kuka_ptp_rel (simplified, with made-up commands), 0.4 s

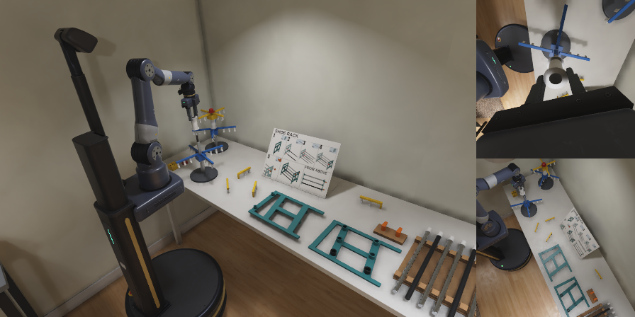R joints -13 19 86 0 75 -88, 458 95 397, 0 0 -100, 98 19 0, 44. Torso joints 567. Base. Camera -579 -1117 960, 66 58 -48, 62 -78 -10

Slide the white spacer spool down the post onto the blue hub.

PTP_REL {A1 0.53, A2 0.20, A3 1.00, A4 0.00, A5 -1.21, A6 -0.53}
GRIP(34.7)
